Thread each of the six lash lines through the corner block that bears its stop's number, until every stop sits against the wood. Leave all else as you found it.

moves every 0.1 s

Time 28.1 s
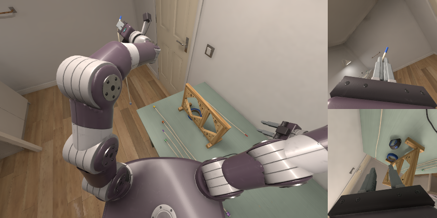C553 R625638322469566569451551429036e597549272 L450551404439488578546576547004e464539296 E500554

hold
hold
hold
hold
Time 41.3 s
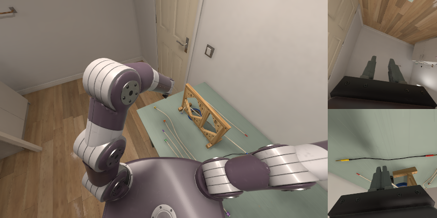C553 R625684293487590542405501468004e611565269 L472612386451548573421511440036e473542297 E500554

R515499464497502501500 L497497499498500502500
R509499480
R502500493498500500500
hold
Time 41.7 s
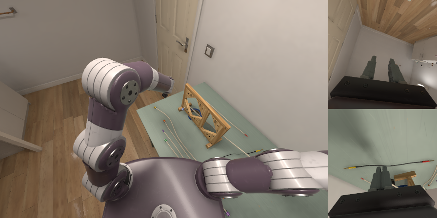C553 R627684286487591540405500469005e612566262 L472612386451548572421510440036e473541297 E500554

hold
hold
hold
R500499500
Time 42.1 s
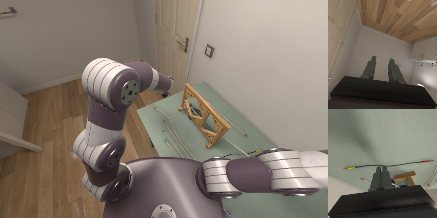C553 R627684286487591540405500469004e612566262 L472612386451548572421510440036e473541297 E500554

hold
hold
hold
hold
R501499497
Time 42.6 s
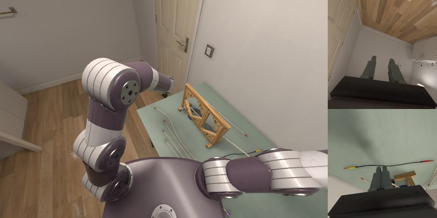C553 R628684286487591540405500469004e612566263 L472612386451548572421510440036e473541297 E500554

R502499495
R503499495
R503499495
R503499495
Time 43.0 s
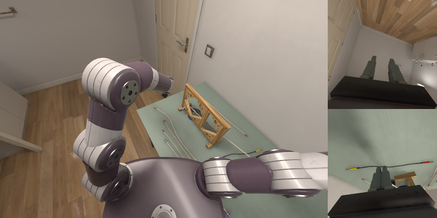C553 R629684284487591540405500469005e612566261 L472612386451548572421510440036e473542297 E500554

R503498495
R503498495
R503499494
R503499494
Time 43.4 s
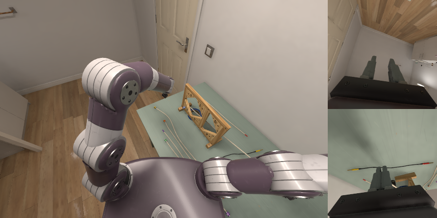C553 R631684282487591540405500469005e612567260 L472612386451548572421510440036e473541297 E500554

R503499495
R503499495
R503499494
R499499500
